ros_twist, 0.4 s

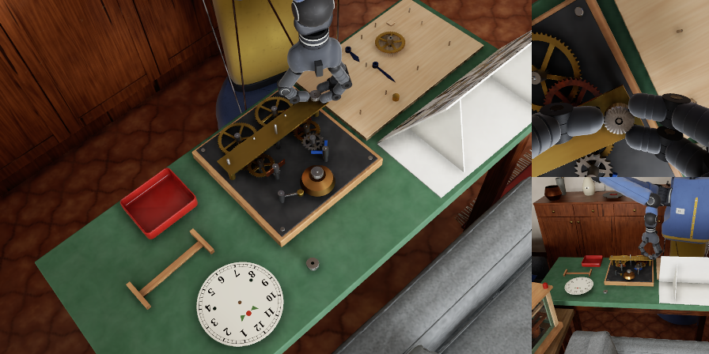R 622 -143 915, -1 0 -100, 23 97 0, 19, tips 0 -26 159, 15 16 160, -15 16 160. Camera 1396 -490 1929, -52 13 -84, 39 91 -10

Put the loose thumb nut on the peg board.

twist: {linear: {x: -0.001, y: -0.001, z: -0.001}, angular: {x: 0.00, y: -0.02, z: 0.91}}
gripper: {position: 0.014}
thumb: {thumb_x: 0.000, thumb_y: 0.010, thumb_z: -0.002}
index: {index_x: 0.000, index_y: -0.004, index_z: -0.001}
middle: {middle_x: 0.000, middle_y: -0.003, middle_z: -0.002}
